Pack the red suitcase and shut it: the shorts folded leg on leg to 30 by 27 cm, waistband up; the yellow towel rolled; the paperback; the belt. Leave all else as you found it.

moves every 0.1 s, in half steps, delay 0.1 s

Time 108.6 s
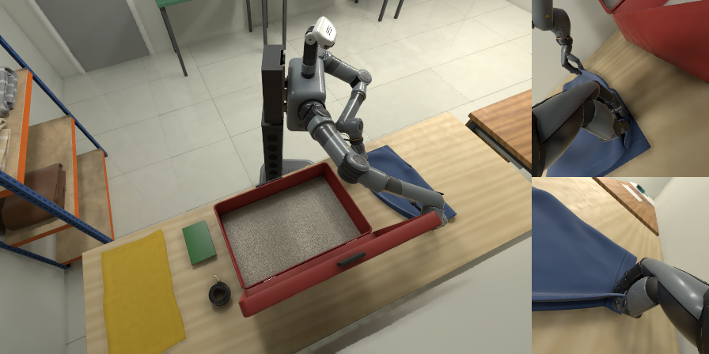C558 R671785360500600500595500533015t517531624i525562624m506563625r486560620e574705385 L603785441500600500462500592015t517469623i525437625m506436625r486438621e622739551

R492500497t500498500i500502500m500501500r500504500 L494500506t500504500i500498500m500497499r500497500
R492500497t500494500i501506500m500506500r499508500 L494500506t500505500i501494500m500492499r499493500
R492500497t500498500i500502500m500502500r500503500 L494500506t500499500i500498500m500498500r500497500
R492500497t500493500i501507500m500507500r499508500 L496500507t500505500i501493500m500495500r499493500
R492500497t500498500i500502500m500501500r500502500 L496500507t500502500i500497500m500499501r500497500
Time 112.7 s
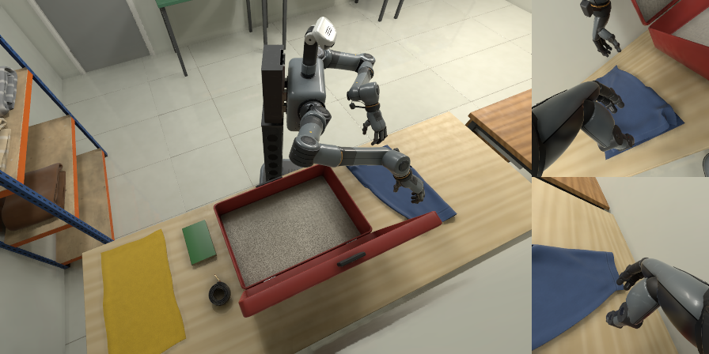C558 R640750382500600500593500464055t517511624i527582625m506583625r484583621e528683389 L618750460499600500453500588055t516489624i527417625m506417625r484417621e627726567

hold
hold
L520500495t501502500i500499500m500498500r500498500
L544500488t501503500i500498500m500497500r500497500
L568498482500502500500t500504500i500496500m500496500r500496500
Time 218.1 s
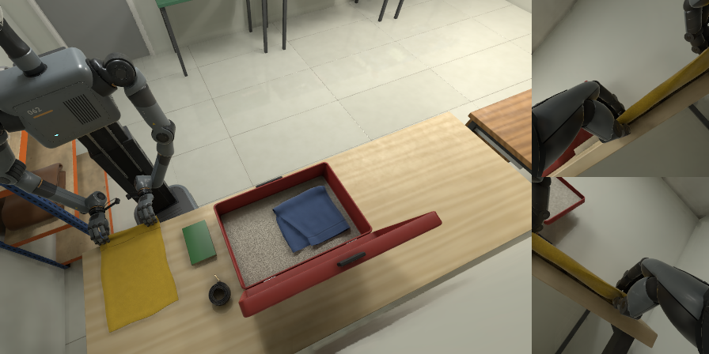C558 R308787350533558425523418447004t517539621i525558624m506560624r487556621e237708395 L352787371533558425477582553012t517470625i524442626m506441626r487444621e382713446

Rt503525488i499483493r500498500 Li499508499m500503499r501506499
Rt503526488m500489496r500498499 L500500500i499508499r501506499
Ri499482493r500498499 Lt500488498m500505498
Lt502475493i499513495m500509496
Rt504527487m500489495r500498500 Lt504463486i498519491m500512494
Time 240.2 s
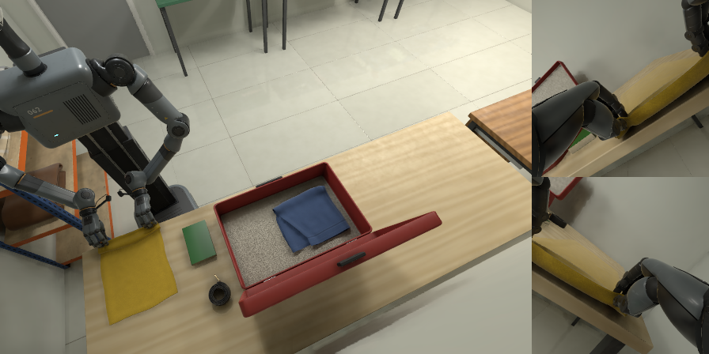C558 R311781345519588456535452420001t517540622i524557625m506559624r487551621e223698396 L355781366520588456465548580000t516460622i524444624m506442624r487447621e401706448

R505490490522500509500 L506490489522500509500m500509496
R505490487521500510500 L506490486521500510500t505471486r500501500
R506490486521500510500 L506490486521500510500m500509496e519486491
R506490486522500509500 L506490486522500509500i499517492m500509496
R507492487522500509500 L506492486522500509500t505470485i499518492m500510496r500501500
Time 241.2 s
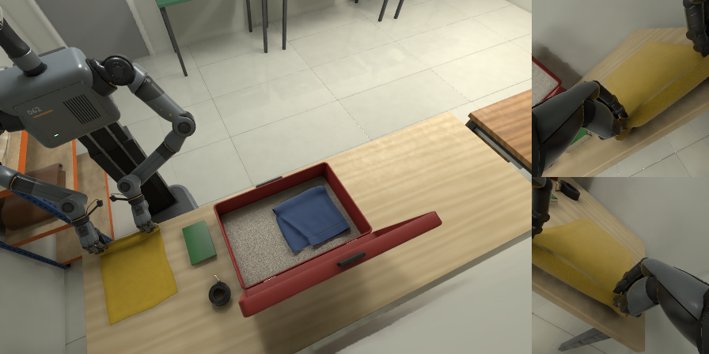C558 R313778340503600493540492408001t517540622i524556624m506558624r487551621e222697391 L357778360503600493460508591000t515461623i524445624m506444624r487449621e408700443

R506500486522500512500 L506500486522500509500e508488473
R506500486522500512500 L506498486522498509500e506486469
R505502487524500511500m500490496 L507500485522498509500r500501500
R506502489522500509500 L506502486522500509500
R506500486522500509500 L506502486522500509500
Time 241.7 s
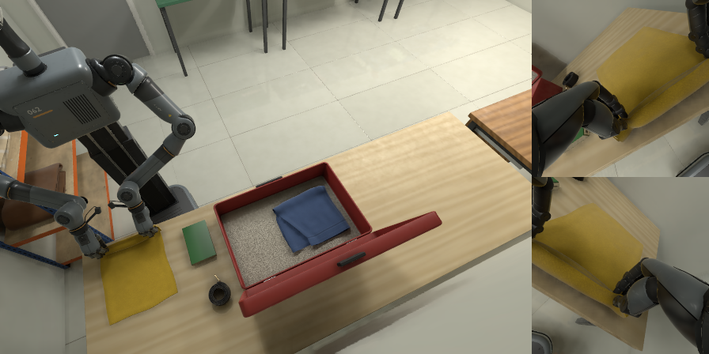C558 R314779337494599514539515409001t517540622i524556624m506558624r487551621e226697380 L359778357494599514460485590000t516461623i524445624m506444624r487450621e409697436

R506502486522500509500e520498451 L506502486522500509500
R506502486522500512500e522498454 L506502483521500510500
R506504483522498512500 L506502483521500510500
R507504485522500509500 L507502485522500509500
R507506485522500509500 L507504485522500509500
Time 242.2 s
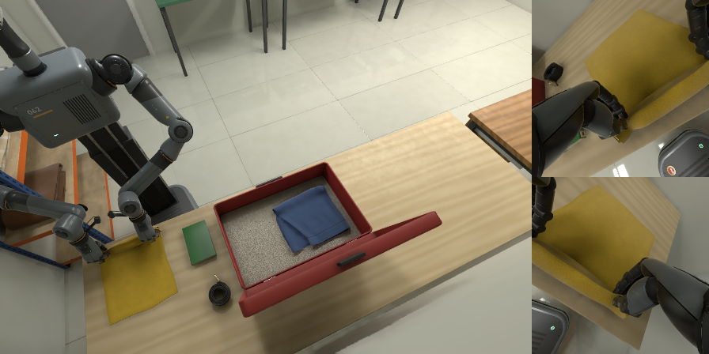C558 R316780333485592536536539415001t517539623i524555624m506558624r487551621e232697369 L360779353485592536463461584000t515461623i524446624m506444624r487450621e408695428

R507506485522500509500t504530485 L507508485521500510500
R506510483521500510500 L507510485521500510500t506468484
R506512483521500510500 L507512485522500509500
R507514485522500509500 L506512483522500509500
R506512486518500508500 L506512486518500508500
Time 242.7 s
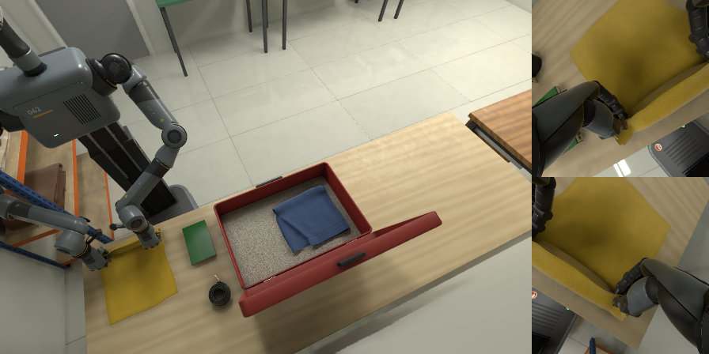C558 R317782330477581554532558425001t517539623i524555624m506557624r487551621e242699361 L362782350477581553467442574000t515461623i524446624m506444624r487450621e403693419

R505508490513500505500 L505508490511500506500
R502504496506500503500 L503504497506500503500
hold
hold
hold
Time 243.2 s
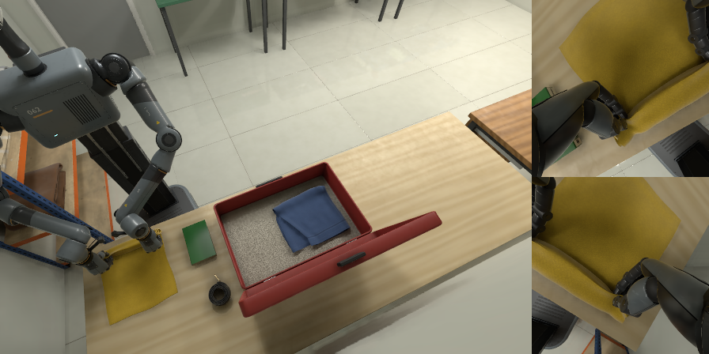C558 R318783329475579557531562428001t517539623i524555624m506557624r487551621e245699359 L362783349475579557468438572000t515461623i524446624m506444624r487450621e401693416

R500500497501500501500 L503502497
R503502492503500500500 L504502493503500500500
R506504489504500502500 L505504487504500502500
R507506485504500502500 L505506485504500502500
R506506483i499482492 L507506485
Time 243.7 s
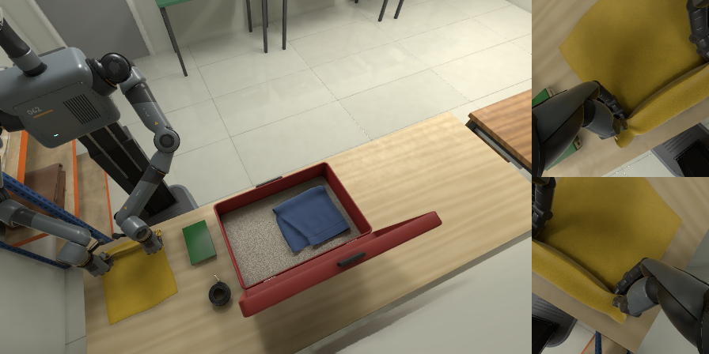C558 R319784327475577559531564429001t517539623i524555624m506557624r487551621e248699357 L363784347475577558468436570000t515461623i524446624m506444624r487450621e398692413

R505506485 L506506486
R506504489 L506506489
R504504493 L503504492
R502504496
hold
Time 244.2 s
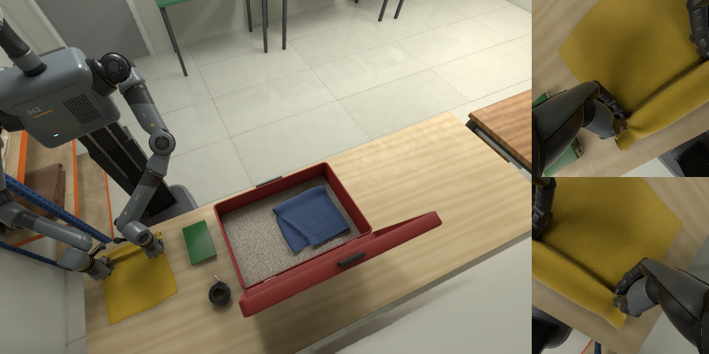C558 R320785324475577559531564430001t517539623i524555624m506557624r487551621e251699356 L364785344475577559469436570000t515461623i524446624m506444624r487450621e395692411

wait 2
R499498501501500501500t504529486 L500498500501500501500t506470486
R497494503t502519493i499490496m500495498r500503500 L500496503t504480492i499510496m500505498r500497500
R499494501t500501499i500502499m500502500r499507500 L500496503500502503500t502499498i500498499m500497500r499490500
R498494504500498500500t500496501i500504501m500502501r499507500 L498496504t501503500i500496500m500498501r499492500
R498494504t500489500i501510500m500508500r499510500 L497496503t502510500i501490501m500492501r499490500
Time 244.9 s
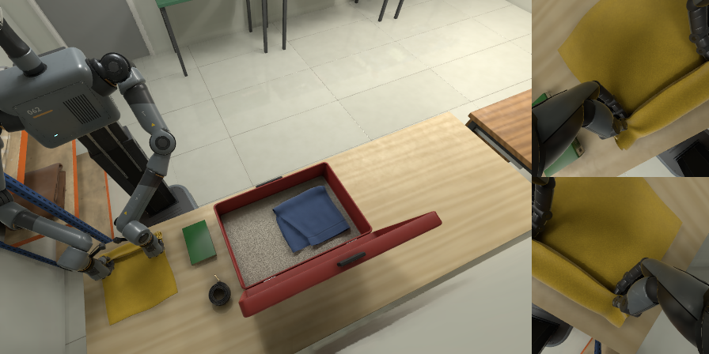C558 R320784325474576559531564430004t517537623i524558624m506559624r487557621e250699356 L364784345474576559470436570003t516463623i524443624m506442624r486443621e396692412

R499496501499500499500t500493501i500505501m500504501r500504500 L499496501499500499500t502507501i501494501m500495501r500496500e508494500
R500496500t500491500i501507500m500507500r499508500 L499496501497500497500t501510500i501491500m500492500r499493500
R500496503496500498500t500498500i500502500m500502500r500503500 L500496500496500498500t500503500i500498500m500498500r500497500
R500496503t500493500i501506500m500506500r499508500 L501496501t499506500i501494500m500494500r499493500
R500496503497500500500t500499500i500502500m500502500r500502500 L500496503497500500500t499502500i500498500m500497500r500496500
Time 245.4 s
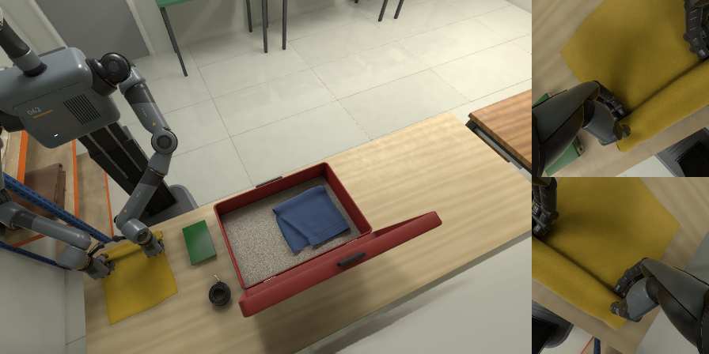C558 R319783325475578557531563429022t517527623i525566625m506566625r486566621e248699357 L364783345475578557469438572022t517473623i525434625m506434625r486434621e399691412

R501496501494500497500t500493500i501506500m500506500r499507500 L497496503494500497500t500507500i501493500m500492500r499492500
R500496503493500496500t500498500i500501500m500502500r500502500 L497496503493500496500t500502500i500498500m500498500r500498500
R497496503492500497500t500493500i501506500m500507500r499507500 L500496503492500497500t500507500i501494500m500494500r499494500
R497496503492500497500t500498500i500502500m500501500r500501500 L500496503492500497500t500502500i500498500m500498500r500498500
R499498501492500497500t500494500i501507500m500506500r499506500 L500498503492500497500t500507500i501493500m500493500r499493500
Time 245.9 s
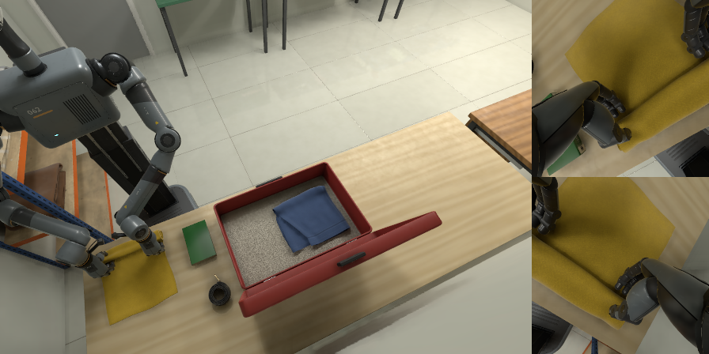C558 R319782325477582553533558425035t517521624i526572625m506573625r485573621e245699359 L364782345477582553468443575035t517479623i526427625m506427625r485427621e401691415

R500498503490500495500t500498500i500502500m500501500r500501500 L498498504492500497500t500502500i500498500m500498500r500498500
R498500504490500495500t500493500i501506500m500507500r499507500 L497498506490500495500t500507500i501493500m500494500r499494500
R497500508489500494500t500498500i500501500m500502500r500502500 L497500506489500494500t500502500i500498500m500499500r500498500
R494500508487500495500t500494500i501506500m500506500r499507500 L498500507489500494500t500507500i501493500m500493500r499493500
R496498507487500495500t500492500i501508500m500508500r499508500 L497500508487500495500t500507500i501493500m500493500r499493500
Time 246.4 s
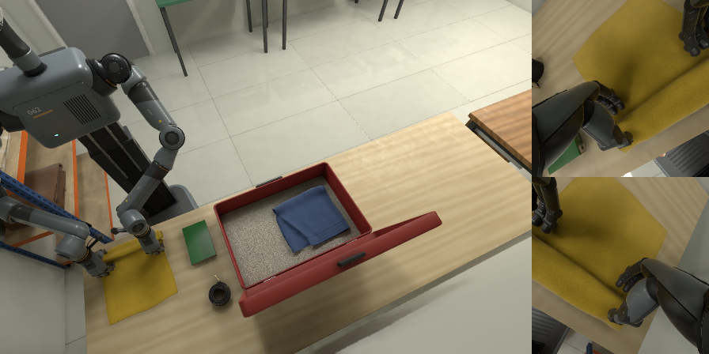C558 R319782326480587545535549420046t517515624i526578625m506578625r485578621e241699362 L363782346481587545466451580047t517485623i526421625m506421625r485421621e404693419

R498498504493500496500 L497500506t500507500
hold
L500500500500500500500
R500502500
L500500500
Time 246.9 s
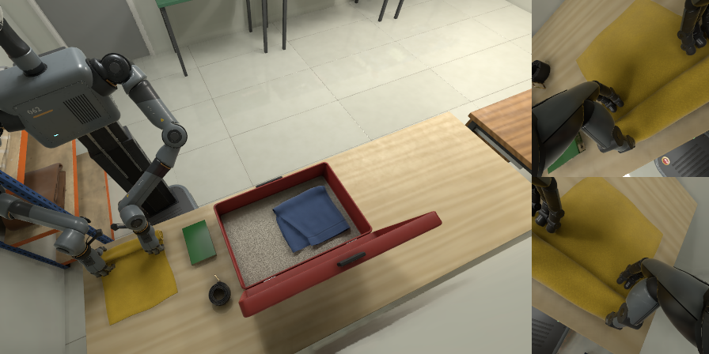C558 R319782327482590541536544418061t517508624i527586625m506586625r484586621e239699363 L363782347482590540465456582061t517492623i527414625m506414625r484414621e405693421

hold
R498500504 L498500504
R495500510497500500500e491496503 L495500510499500499500
R494500514496500498500e487496507 L494500514496500498500
R494502517496502498500e487498510 L493500515496500498500
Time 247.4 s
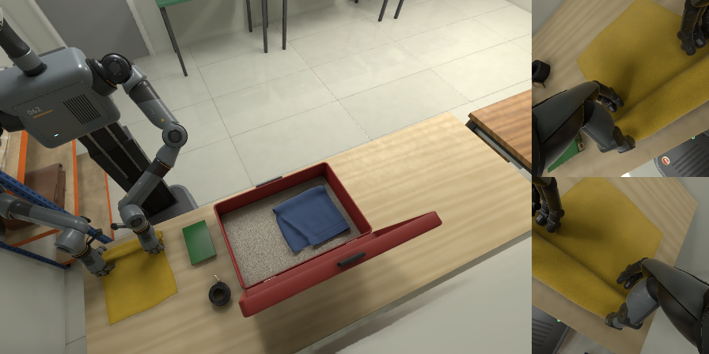C558 R318782328483590539536543417062t517508624i527586625m506586625r484586621e238698364 L362782348483590539464457583061t517492623i527414625m506414625r484414621e406694423

R494502517496500498500 L492502518497500497500
R494502517496500498500 L493502515497498497500
R493502515 L493502515496500498500
R493502515499500499500 L493502515496500498500
R495500513497500500500 L495500513
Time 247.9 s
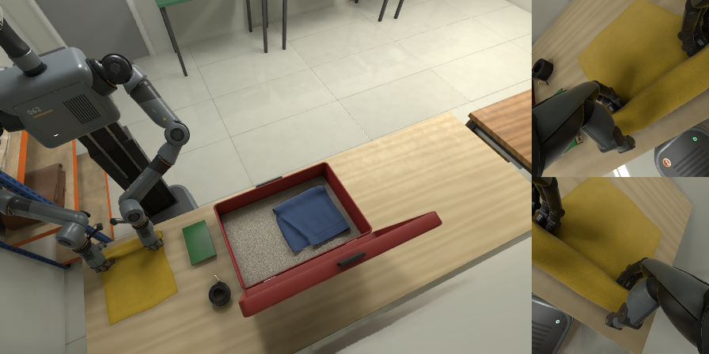C558 R316783332484592537537540416062t517508624i527586625m506586625r484586621e234698367 L360782352484592536463460584062t517492623i527414625m506414625r484414621e407695426

R498500507
L499500501
hold
hold
hold
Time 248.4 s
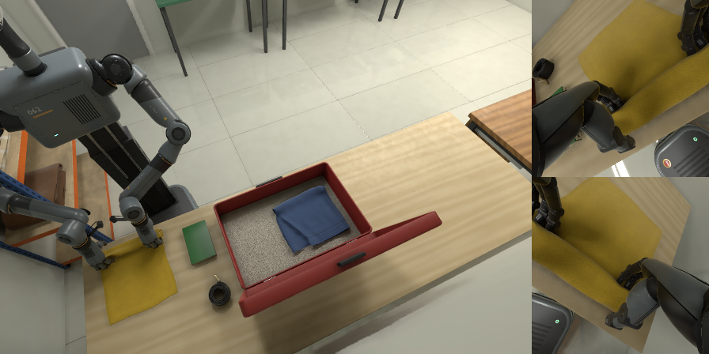C558 R316783333484592536537539416062t517508624i527586625m506586625r484586621e234698368 L360782353485592536463461584062t517492623i527414625m506414625r484414621e407695427

R500502500 L500504500
R500506500 L500506500
R500506500
R500504500 L501504501m500499500
hold
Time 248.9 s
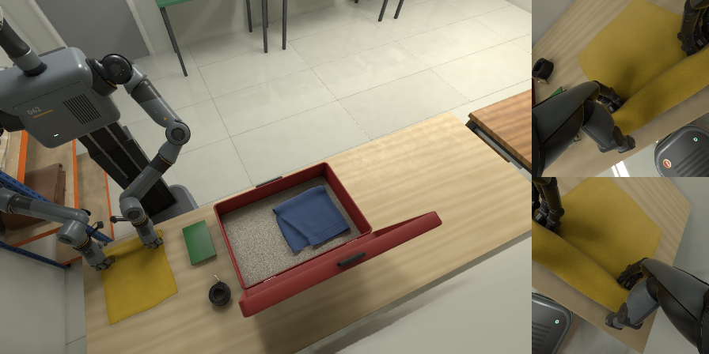C558 R316784333484592535537539416061t517508624i527585625m506586625r484586621e234698368 L360783353485592535463461584061t517493623i527415625m506415625r484414621e406695427

R500502503 L498502504
R497502506 L497502506
R495502510 L495504510m500499500
R493502515 L495502515
R492502518 L494502520
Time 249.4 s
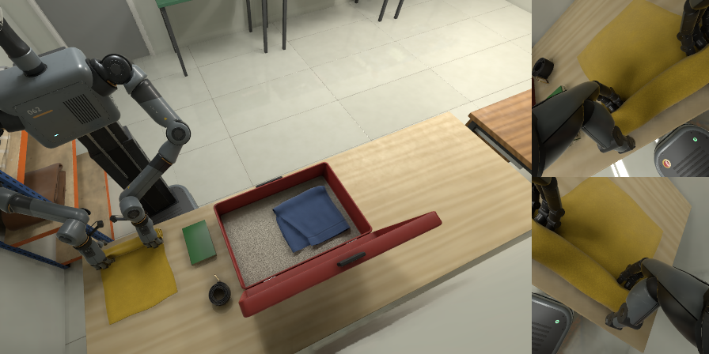C558 R315784335484592535537539416062t517508624i527586625m506586625r484586621e233698369 L359783355485592535463462585062t517493623i527414625m506414624r484414621e407696428

R491502520 L492502521
R491502520 L491502520
R492502518 L492504518
R491502517 L492502518
R491502517 L492502518
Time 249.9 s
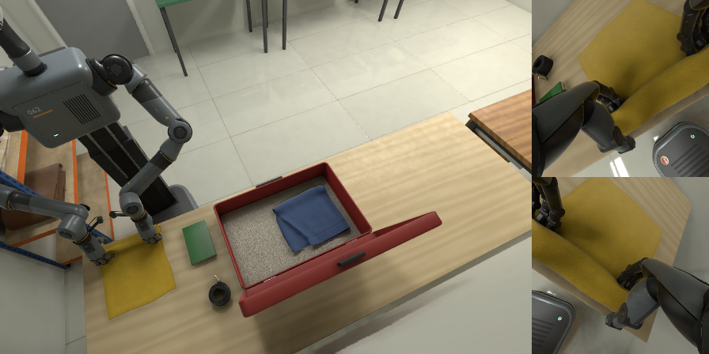C558 R313784340484592535537539415062t517508624i527586625m506586625r484586621e231698372 L357783360484592535463462584063t517493623i527414625m506414624r484414621e408697431

R492502518 L492504518
R492502518i500501499 L492502518
R491502517 L492502518
R493502513 L494502514
R496502507 L497502508
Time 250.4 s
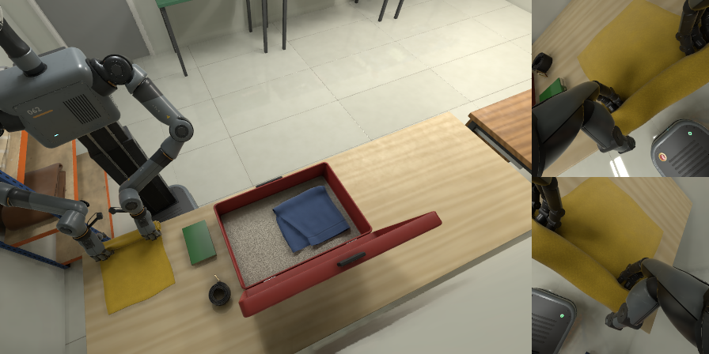C558 R312784344484592535537539416062t517507624i527587624m506586625r484586621e229697374 L355783363485592535463462585063t517493623i527414625m506414624r484414621e408697434

hold
R499502501i500499501 Li500501500m500501500
Li500501501
hold
R499500501499500499500t500499500i500501500m500501500r500501500 L501502501500500500500t500501500i500499500m500499500r500499500
R499498499492502494500i500501500 L503502500490500495500i500499500
R499494496482502490500 L503498500482502492500i500498500m500498501r500498500
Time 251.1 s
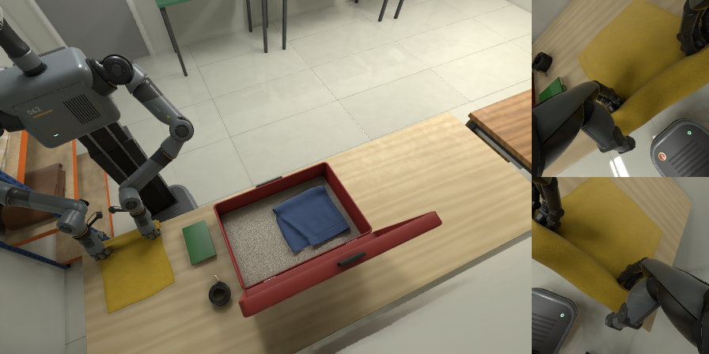C558 R311784344485593534537537415063t517507624i527586625m506586625r484587621e228697375 L355783363485593534463463585062t516493623i527415625m506414624r484414621e408698435

R500490500478500488500i500501500m500501500 L503494503478502491500r500499500
R500488503476500489500t500499500 L500492506476500489500i500498500m500499500r500499500
R498490504476500489500 L497490506476500489500
R498490504476500489500t500499500i500501500m500501500r500501500 L497490506478500491500t500501500r500499500
R498492504476500489500 L498492504479500490500e501504518
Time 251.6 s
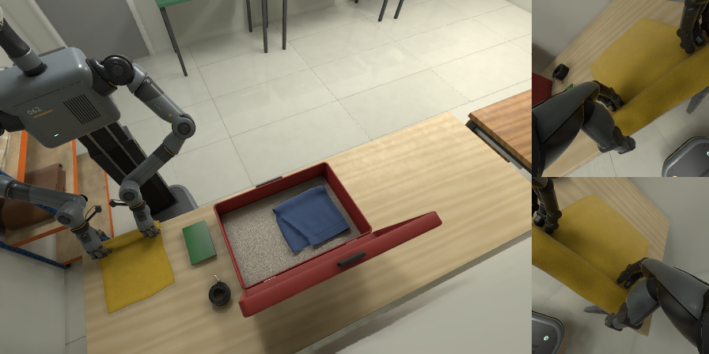C558 R311781343494599514539515409065t517506624i527587625m506587625r484587621e223696384 L356781364494599514461485591065t516494623i527412625m506412625r484413621e409700442

R498492504476502489500t500499500i500501500m500501500r500502500 L497492506476500489500t500502500m500499500r500499500e498504516
R497496506476502489500 L497496508476500489500
R495502510475500488500t500498500i500501500m500501500 L495502513476500489500i500499499m500498500r500499500
R493506513473500489500i500501500m500501500e493500539 L494506514475500488500r500499500
R494504514473500489500t500498500i500502500m500502500r500501500 L494506514473500489500t500502500i500498500m500498500r500498500
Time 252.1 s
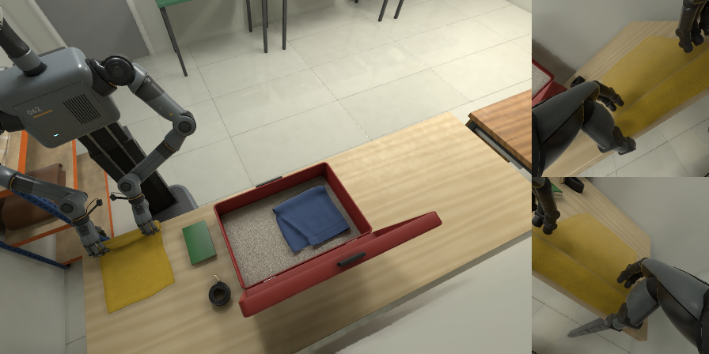C558 R311780345504600492539491409067t516505624i527588625m506589625r484589621e221696396 L355780365504600492461509591067t516495623i527412625m506411625r484411621e407702447

R494504511475500488500 L495506513473500489500
R494506511475500488500t500498500i500502500m500502500r500502500 L495506513473500489500i500498500r500498500
R495506510475500488500 L494506511476500489500m500499500
R497506511472500488500t501500500i500499500m500500501r500500499 L495508513475500488500i500500499m500500499r500500499e484510501
R497508511471500486500i500499500m500499500 L494510511472500488500i500501500m500501500r500501500
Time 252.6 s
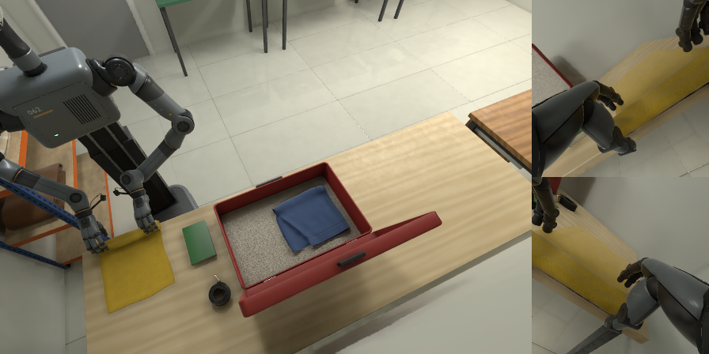C558 R309782347515593466537463415072t517503624i528591625m506591625r483591621e221697402 L354781368515593466463537585071t516497623i528409624m506409624r483409621e403705451

R495510510471500486500i500499500m500500499r500499500 L495512510469500488500t501499500
R496512507469500485500t500501500m500499500 L495512510469500488500
R495514510469500485500r500499500 L497512511471500486500i500502500r500501500
R495512510468500486500t500505500i500497500m500498500r500499500 L497514511469500485500t500499500i500501500
R497512508469500488500t500502500i500498500m500498500r500498500 L495514510468500486500t500497500i500503500m500503500r500503500
